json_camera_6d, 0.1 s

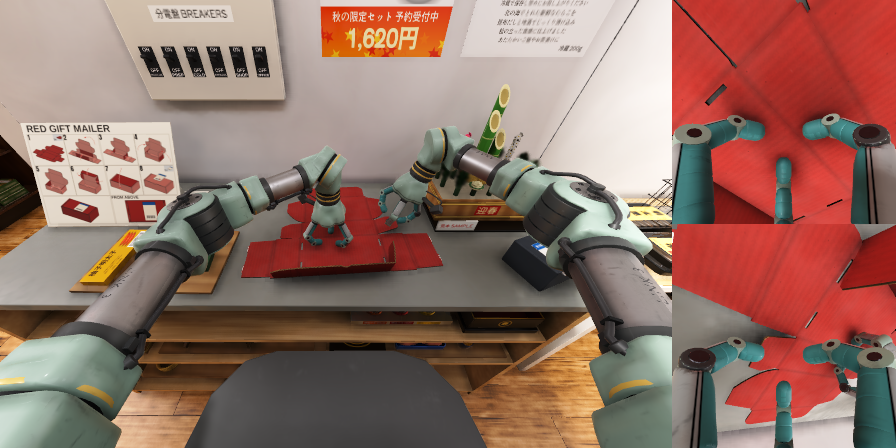R 158 -15 690, -36 71 60, -93 -23 -29, 46, tips 0 -32 135, 27 15 133, -27 15 133. L -18 48 686, 1 74 68, 9 -67 73, 45, tips 0 31 133, 26 -16 132, -26 -16 132. Base. Head 0 42. Camera 498, 0 -74 -67
{"right": {"position": [0.158, -0.015, 0.690], "rotation": [0.071, 0.666, -0.742, -0.928, -0.227, -0.294], "gripper": 0.046, "thumb": [0.000, -0.032, 0.135], "index": [0.027, 0.015, 0.133], "middle": [-0.027, 0.015, 0.133]}, "left": {"position": [-0.018, 0.048, 0.686], "rotation": [-0.996, -0.059, 0.072, 0.093, -0.673, 0.733], "gripper": 0.045, "thumb": [0.000, 0.031, 0.133], "index": [0.026, -0.016, 0.132], "middle": [-0.026, -0.016, 0.132]}, "base": [0.000, 0.000, 0.000], "head": [-0.001, 0.731]}

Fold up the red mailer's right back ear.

{"right": {"position": [0.170, 0.007, 0.713], "rotation": [0.071, 0.665, -0.743, -0.952, -0.176, -0.249], "gripper": 0.046, "thumb": [0.000, -0.032, 0.134], "index": [0.027, 0.015, 0.133], "middle": [-0.027, 0.015, 0.133]}, "left": {"position": [-0.019, 0.060, 0.695], "rotation": [-0.995, -0.063, 0.071, 0.095, -0.669, 0.737], "gripper": 0.057, "thumb": [0.000, 0.032, 0.135], "index": [0.032, -0.015, 0.136], "middle": [-0.036, -0.020, 0.137]}, "base": [0.000, 0.000, -0.001], "head": [-0.001, 0.732]}
